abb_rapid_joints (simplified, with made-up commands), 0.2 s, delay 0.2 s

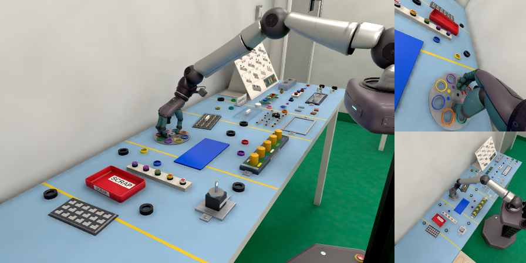R joints 25 82 17 44 27 43 -87, 732 -109 18, 0 0 -100, 71 71 0, 38, tips 15 20 124, 24 73 125, 6 73 125, -10 40 66, -21 39 59. Torso joints 759. Base. Camera 420 962 517, 18 -90 -41, -98 -19 0
MoveAbsJ [24.7,82.1,16.7,43.8,26.5,43.1,-87.2], v10, fine, tool0;
g_MoveTo 37.8;
Set_thumb [14.6,20.1,124.1];
Set_index [23.9,73.0,125.2];
Set_middle [6.5,72.9,125.2];
Set_ring [-9.8,40.1,65.9];
Set_little [-21.4,39.4,59.4];
Set_torso [758.8];
Set_base [0.0,0.0,0.0];

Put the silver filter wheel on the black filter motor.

MoveAbsJ [24.6,82.1,16.6,43.8,26.5,43.2,-87.0], v10, fine, tool0;
g_MoveTo 28.2;
Set_thumb [14.7,25.1,124.1];
Set_index [23.9,69.0,125.2];
Set_middle [6.5,67.9,125.2];
Set_ring [-9.8,40.1,66.0];
Set_little [-21.2,39.5,59.5];
